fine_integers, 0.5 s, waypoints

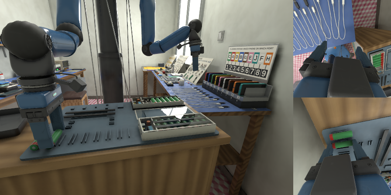R 546 -355 895, -1 0 -100, -95 32 1, 65. L 379 360 1008, 13 6 -99, 65 -76 4, 94. Base. Camera 926 -296 1102, -81 48 -33, 51 86 1
54564,-35523,89451,18331,-25442,-50,6460,37942,35979,100755,-29287,-10875,-2298,9400,0,0,0

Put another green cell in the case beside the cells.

54515,-35446,90418,18338,-25457,-22,4979,37942,35988,100748,-29288,-10875,-2296,9400,9,0,0
